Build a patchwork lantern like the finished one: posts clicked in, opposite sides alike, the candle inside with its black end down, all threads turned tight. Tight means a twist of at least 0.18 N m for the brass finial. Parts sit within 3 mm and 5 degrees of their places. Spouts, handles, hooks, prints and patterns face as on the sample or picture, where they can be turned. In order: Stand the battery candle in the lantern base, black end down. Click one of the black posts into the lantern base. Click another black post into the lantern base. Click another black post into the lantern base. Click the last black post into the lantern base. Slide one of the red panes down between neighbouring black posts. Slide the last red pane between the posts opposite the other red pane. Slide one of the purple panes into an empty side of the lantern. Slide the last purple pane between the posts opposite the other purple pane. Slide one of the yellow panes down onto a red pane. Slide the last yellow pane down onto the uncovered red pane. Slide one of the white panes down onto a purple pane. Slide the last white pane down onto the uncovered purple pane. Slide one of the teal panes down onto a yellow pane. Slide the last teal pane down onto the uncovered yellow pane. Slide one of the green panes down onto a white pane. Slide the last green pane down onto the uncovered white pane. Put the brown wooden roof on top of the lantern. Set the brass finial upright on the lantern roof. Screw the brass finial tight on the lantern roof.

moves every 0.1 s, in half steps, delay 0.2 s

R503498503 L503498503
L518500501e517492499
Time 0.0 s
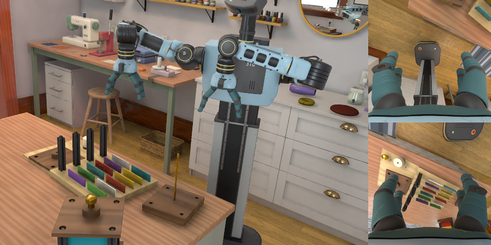C521 R451611607500600500597500476112t519434631i519566631m481566631r481434631e444567682 L538608570500600500403500524112t519566631i519434631m481434631r481566631e612571570

L544500500e542484498
L578500499e576486497
L609498497
L629498497
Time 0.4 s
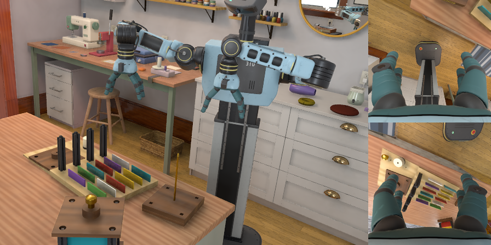C521 R451611607500600500597500476112t519434631i519566631m481566631r481434631e444567682 L544608570500600500403500524112t519566631i519434631m481434631r481566631e619569570

L636498495
L637500496
L637500496
L626500497
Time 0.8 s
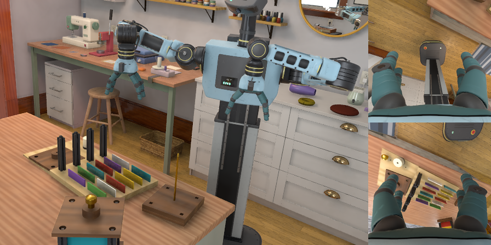C521 R451611607500600500597500476112t519434631i519566631m481566631r481434631e444566683 L567608569499600500403499524112t519566631i519434631m481434631r481566631e642571572

L609498497
L578498499
hold
hold
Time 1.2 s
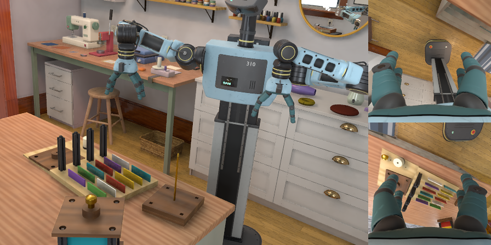C521 R451611607500600500597500476112t519434631i519566631m481566631r481434631e444567682 L587608568499600500403499524112t519566631i519434631m481434631r481566631e660574580

hold
L501500501
hold
B504501499
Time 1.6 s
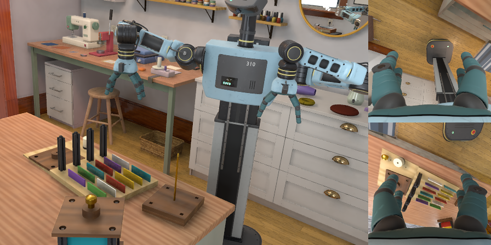C521 R451611607500600500597500476112t519434631i519566631m481566631r481434631e444567682 L588608568500600500403500524112t519566631i519434631m481434631r481566631e661574580

B513504498
B526507496
B537510493
B545513492
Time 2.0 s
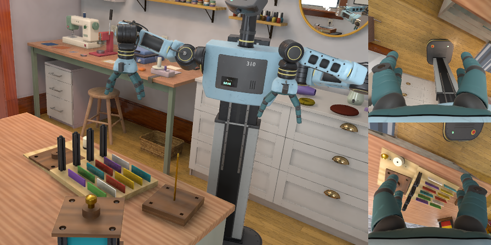C521 R451611604500600499597500475112t519434631i519566631m481566631r481434631e444567677 L588608564500600500403500525112t519566631i519434631m481434631r481566631e660575574

B550514491
B550514491
B545513492
B538511494
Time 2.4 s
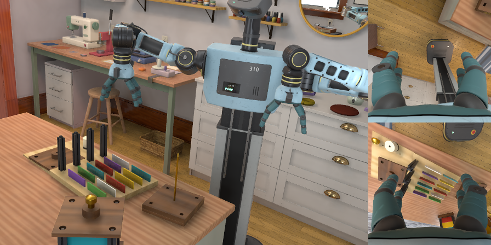C521 R450611583500600500596500473112t519434631i519566631m481566631r481434631e445567659 L586608540500600501404500527112t519566631i519434631m481434631r481566631e658575550

B528507495
B515504497
hold
hold
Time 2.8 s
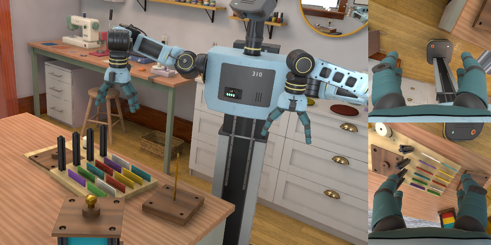C521 R449611572500600500596500471112t519434631i519566631m481566631r481434631e446566649 L584608527500600501404500529112t519566631i519434631m481434631r481566631e657574537

hold
hold
hold
hold
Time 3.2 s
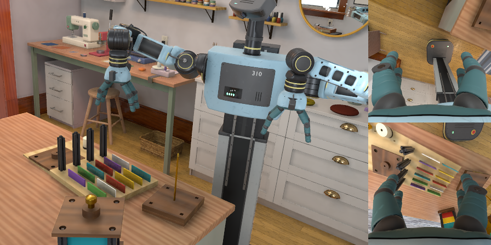C521 R449611573500600500596500471112t519434631i519566631m481566631r481434631e446566648 L584608528500600500404500529112t519566631i519434631m481434631r481566631e657574536

hold
hold
hold
hold
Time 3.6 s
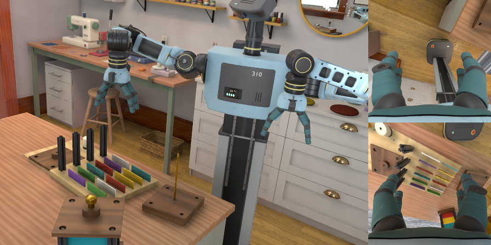C521 R449611572500600500596500471112t519434631i519566631m481566631r481434631e446566648 L584608527500600500404500529112t519566631i519434631m481434631r481566631e657574536

hold
E498500
E485500
E466499
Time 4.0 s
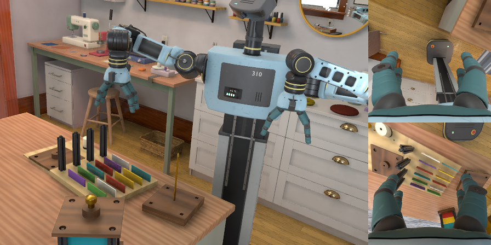C521 R449611572500600500596500471112t519434631i519566631m481566631r481434631e446567648 L584608527500600500404500529112t519566631i519434631m481434631r481566631e657574536

E454499
E461499
hold
hold
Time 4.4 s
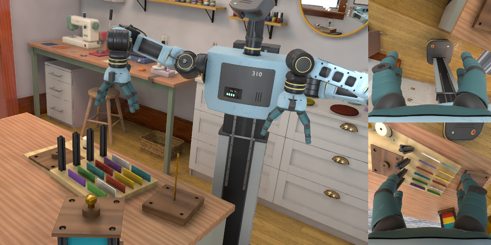C521 R449611572500600500596500471112t519434631i519566631m481566631r481434631e446567648 L584608527500600500404500529112t519566631i519434631m481434631r481566631e657574536

hold
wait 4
R501498503
R493492508498500503500
R481486513497500510500
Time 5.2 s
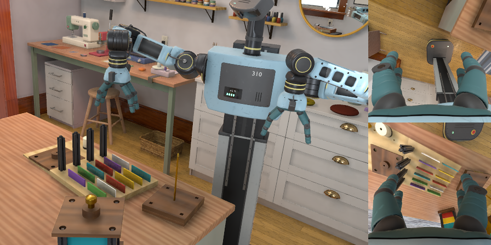C521 R449611572500600500596500471112t519434631i519566631m481566631r481434631e446567648 L584608527500600500404500529112t519566631i519434631m481434631r481566631e657574536

R465476522495498513500e515484527
R449468533492500518500e521484540
R435462546491502520500e530482553
R425458564489504524500e538488567
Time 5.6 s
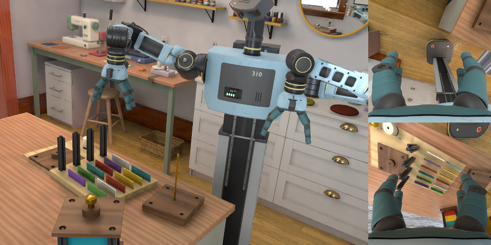C521 R443607575493600497596506472112t519434631i519566631m481566631r481434631e448564653 L584608527500600500404500529112t519566631i519434631m481434631r481566631e657575536

R420460581487506523500e547500579
R418466601487510520500e555516590
R422478614484512516500e561532592
R430496621482512511500e564554591
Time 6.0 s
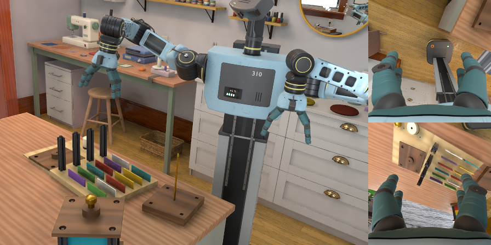C521 R428601588480597489593515467112t519434631i519566631m481566631r481434631e457563667 L584608527500600500404500529112t519566631i519434631m481434631r481566631e657575536

R443520622480512507500e566572583
R458542612477510501500e566590574
R474558595477508496500e560596557
R487568573476506493500e555598540 Le500500500
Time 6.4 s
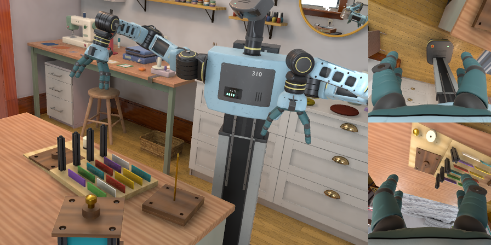C521 R416603610475594478590514459112t519434631i519566631m481566631r481434631e469575683 L584608527500600500404500529112t519566631i519434631m481434631r481566631e657574536

R498570552479502493500e547590526
R505562532481500494500e538578514
R506548517485500494500e525562505
R507532508491500495500
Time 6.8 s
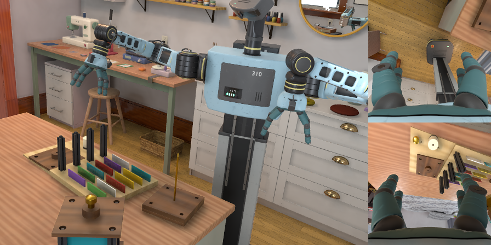C521 R414614619478591466590505456112t519434631i519566631m481566631r481434631e476588689 L584608527500600500404500529112t519566631i519434631m481434631r481566631e657575536

hold
hold
R502498501500500500500
hold
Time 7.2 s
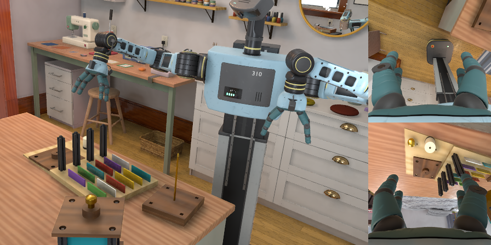C521 R415619621480590461590500456112t519434631i519566631m481566631r481434631e480596689 L584608527500600500404500529112t519566631i519434631m481434631r481566631e657574536

hold
hold
hold
R505498503
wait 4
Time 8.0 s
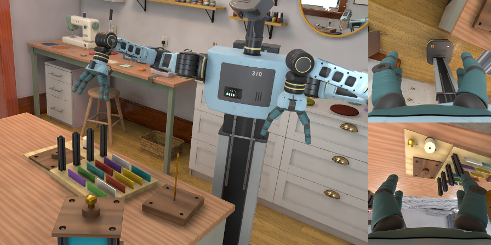C521 R415619621480590461590500456112t519434631i519566631m481566631r481434631e480596689 L584608527500600500404500529112t519566631i519434631m481434631r481566631e657574536

R499514502500484500500t500511500i500490500m500490500r500510500
R496528503500468500500t500512500i500488500m500488500r500512500
R493540501500458500500t500511500i500489500m500489500r500511500
R493542501499456502500t500510499i500490499m500490499r500510499e485516489
R494544499499454502500t500511500i500489500m500489500r500511500e482514487
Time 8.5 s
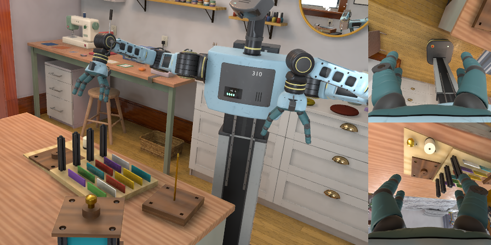C521 R415623621485590459594500467096t519444631i519557632m481557632r481443632e479597689 L584608527500600500404500529112t519566631i519434631m481434631r481566631e657574536

R494542499500454500500t500511500i500489500m500489500r500511500e480512487
R493542501502454501500t500512500i500488500m500488500r500512500e475508484
R493542501502456501500t500505500i500489500m500489500r500511500
R493544501500456500500t500505500i500496500m500496500r500504500
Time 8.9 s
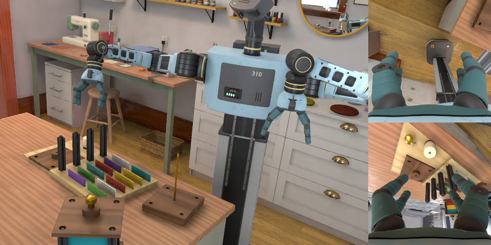C521 R414630620496590456600500492076t519455631i519547631m481547631r481453631e477599687 L584608527500600500404500529112t519566631i519434631m481434631r481566631e657574536

R494544499500456500500t500503500i500495500m500495500r500505500
R496542500499454502500t500508499i500490499m500490499r500510499
R496542500501454503500t500502500i500497500m500497500r500502500
R494542499501454503500t500509499i500486498m500486498r500514498e468504475
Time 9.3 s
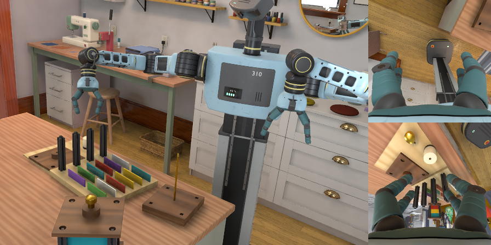C521 R412639620511590457597500524059t519463631i519538631m481538631r481462631e470600683 L584608527500600500404500529112t519566631i519434631m481434631r481566631e657574536

R494542499502456501500t500498500i500503500m500503500r500497500
R494542499500456500500
R494542499500456500500
R494542499499454502500
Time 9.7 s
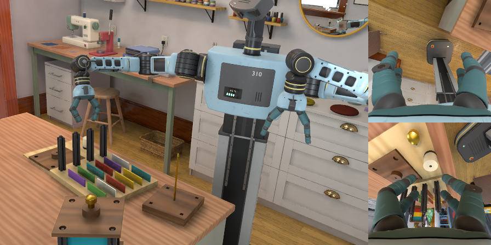C521 R411646620521590461588500548044t519469631i519529631m481529631r481471631e466600680 L584608527500600500404500529112t519566631i519434631m481434631r481566631e657575536

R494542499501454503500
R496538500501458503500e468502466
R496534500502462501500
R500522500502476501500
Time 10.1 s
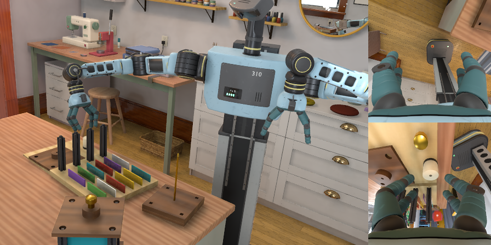C521 R410655619532590470568500573055t519464631i519536631m481536631r481464631e458599672 L584608527500600500404500529112t519566631i519434631m481434631r481566631e657575536

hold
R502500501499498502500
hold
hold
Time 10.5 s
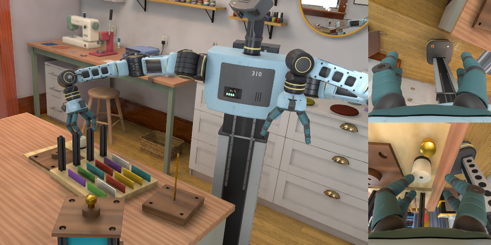C521 R409659619536590475557500582055t519464631i519536631m481536631r481464631e456599670 L584608527500600500404500529112t519566631i519434631m481434631r481566631e657574536

R486498501
R470498499
R463498500
R467498498
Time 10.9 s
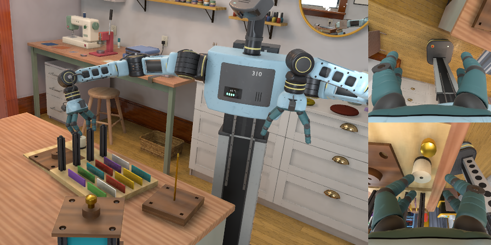C521 R408659619536590475557501582055t519464631i519536631m481536631r481464631e456599669 L584608527500600500404500529112t519566631i519434631m481434631r481566631e657574536

R479498500
R493498501
hold
hold
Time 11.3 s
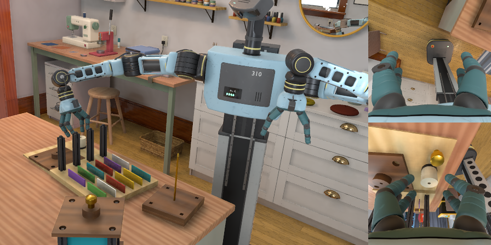C521 R402659619536590474557500582055t519464631i519536631m481536631r481464631e451597664 L584608527500600500404500529112t519566631i519434631m481434631r481566631e657574536

hold
R502518501
R504536500
R503542502
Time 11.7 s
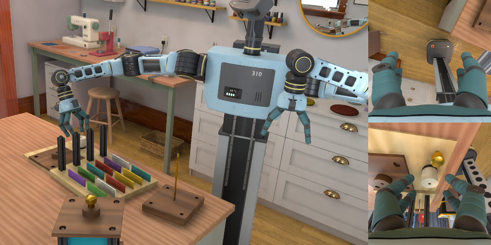C521 R402659619535590474557501582055t519464631i519536631m481536631r481464631e451597664 L584608527500600500404500529112t519566631i519434631m481434631r481566631e657574536

R503534502t500506500i500494500m500494500r500506500
R502520501t500512500i500488500m500488500r500512500
R502510501t500512500i500488500m500488500r500512500
Rt500505500i500495500m500495500r500505500
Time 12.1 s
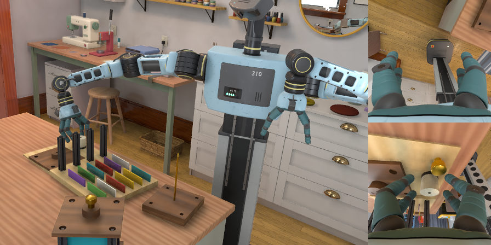C521 R402667619536590475557500582051t519467631i519534631m481534631r481466631e451597662 L584608527500600500404500529112t519566631i519434631m481434631r481566631e657574536

Rt500509498i500486497m500486497r500514497
Rt500518493i500471488m500471488r500529488
Rt500528487i500458476m500457476r500543476
Rm500457474r500543474
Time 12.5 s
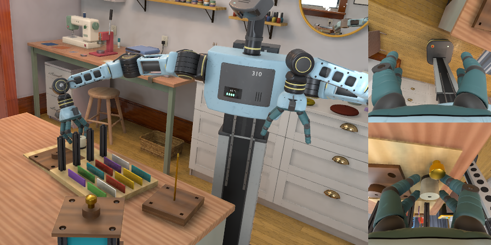C521 R402668619535590475557501582027t519478630i519522630m481525631r481475631e451597662 L584608527500600500404500529112t519566631i519434631m481434631r481566631e657574536

Rt500507497i500488494m500464482r500536482
Rt500486507i500520510m500497501r500503501
Ri500521509m500496501r500504501
hold
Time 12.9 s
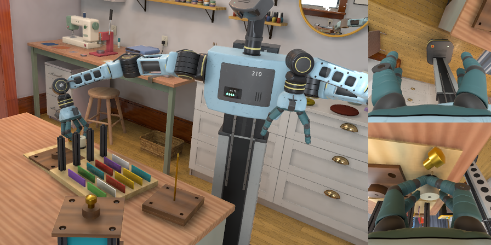C521 R402668619535590475557501582000t519491625i519502623m481524631r481476630e451597662 L584608527500600500404500529112t519566631i519434631m481434631r481566631e657574536

Ri500510503m500494500r500507500
Rt500499500m500493499r500508499
Rm500492499
Rm500491498r500509498
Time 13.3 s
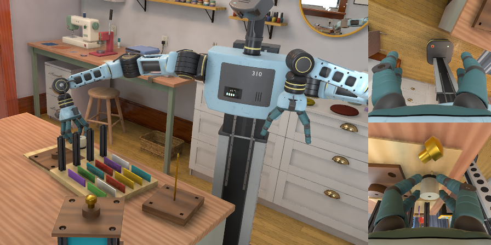C521 R402667619535590474557501582027t519478632i519521631m481525632r481475632e450597662 L584608527500600500404500529112t519566631i519434631m481434631r481566631e657574536

Ri500499500m500490498r500510498
hold
R502498501m500489497r500511497
R502478501m500488497r500512497e504506505
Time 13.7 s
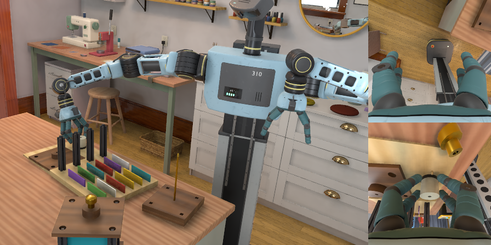C521 R402667619536590474557501582027t519479631i519521631m481525632r481475632e450597662 L584608527500600500404500529112t519566631i519434631m481434631r481566631e657574536

R504450500500498500500m500487496r500512496
R509416496500494500500r500513496
R518392489500488500500m500486496r500514496
R531382474500482500500m500486496r500514496e501486507
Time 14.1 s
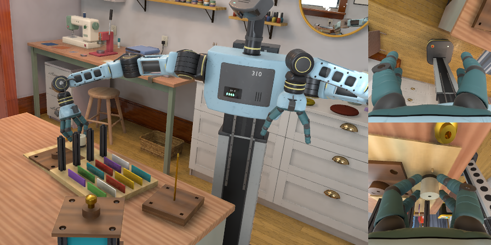C521 R402662619536590475557501582026t519479631i519521631m481525632r481475632e452597664 L584608527500600500404500529112t519566631i519434631m481434631r481566631e657574536

R543384460501480498500m500485495r500515495e500482504
R556394445501478498500e496474500
R568406433501478498500m500484495r500516495e491466495
R580418423499478497500m500483495r500517495
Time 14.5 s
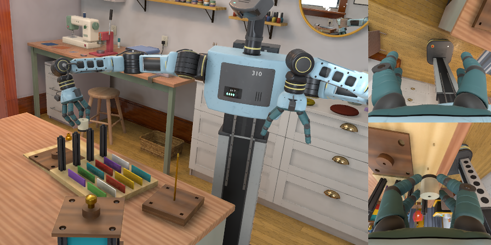C521 R407642614537590479548501588026t519478631i519521631m481525632r481475632e452594666 L584608527500600500404500529112t519566631i519434631m481434631r481566631e657575536

R585430417499478497500m500483494r500517494
R590440413499480497500m500482494r500518494
R591448411499480497500
R594456410499480497500m500481494r500519494
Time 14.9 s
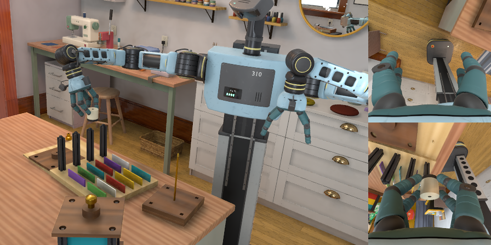C521 R421628600540590484536501593026t519478631i519521631m481524632r481475632e450590663 L584608527500600500404500529112t519566631i519434631m481434631r481566631e657575536

R595460409499482497500m500480493r500520493
R597466405499482497500
R597470405498482499500m500479493r500521493
R599474406498482499500
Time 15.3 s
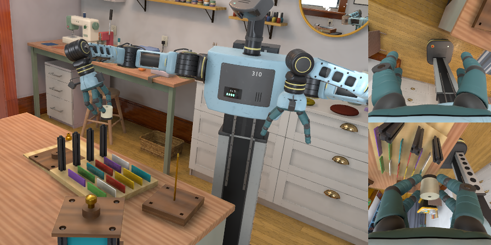C521 R437620583541590489525500597026t519478631i519521631m481524632r481476632e446587655 L584608527500600500404500529112t519566631i519434631m481434631r481566631e657575536

R600476405498484499500m500478492r500522492
R600480404499484497500
R598482404499484497500m500477492r500523492
R598484404499484497500r500524492e493472395
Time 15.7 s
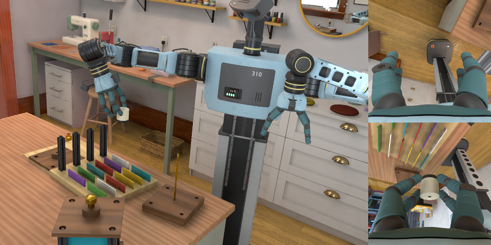C521 R452616568542590493515500599026t519478631i519521631m481524632r481476632e442584645 L584608527500600500404500529112t519566631i519434631m481434631r481566631e657574536

R598484404498482499500m500476491r500524491e500466390
R600486404498482499500r500525491
R600488404498482499500m500475491
R600494404498482499500r500526491
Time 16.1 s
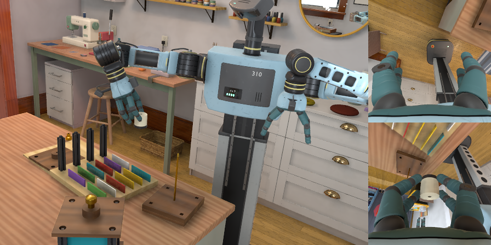C521 R471613549543590499503500600026t519478631i519521631m481524632r481476632e441578621 L584608527500600500404500529112t519566631i519434631m481434631r481566631e657574536

R600498404498482499500m500474490r500526490
R596510407498482499500r500527490
R590520413498482499500m500473490e555492391
R568532435498484499500m500472489r500528489e547500416
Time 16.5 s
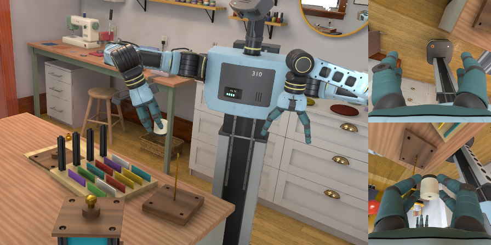C521 R488612531543590504491500600026t519478631i519521631m481524632r481476632e447574600 L584608527500600500404500529112t519566631i519434631m481434631r481566631e657574536

R545536461498488499500e532508447
R521528482m500471489r500529489e516506475
Re507506488
Rm500470488r500530488
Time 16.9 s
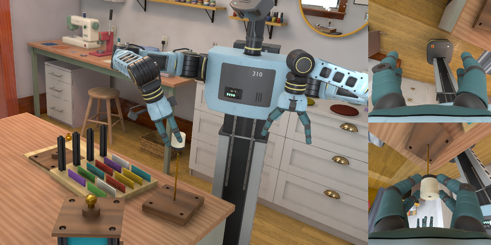C521 R499616520543590508482499598026t519478631i519521631m481524632r481476632e453574589 L585608527500600500404500529112t519566631i519434631m481434631r481566631e657574536

R501500503
Rr500531488
Rm500469487r500531487
R500502504
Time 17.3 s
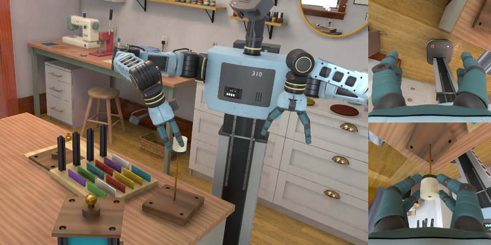C521 R500618520543590508481500598026t519478631i519521631m481524632r481476632e453575588 L584608527500600500404500529112t519566631i519434631m481434631r481566631e657574536

R498506508m500468487r500532487
R496510507m500468486r500532486
R498512503m500467486r500533486
R499514502
R501510503m500466485
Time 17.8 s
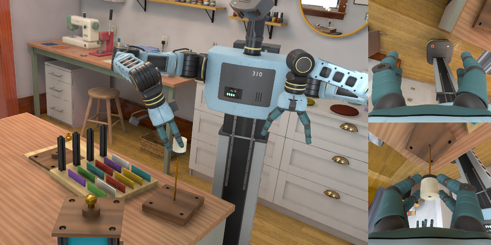C521 R499620520543590508481500598026t519478631i519521631m481524632r481476632e453576589 L584608527500600500404500529112t519566631i519434631m481434631r481566631e657574536

R501506503r500534485
Rm500465485
Rm500465484r500535484
hold
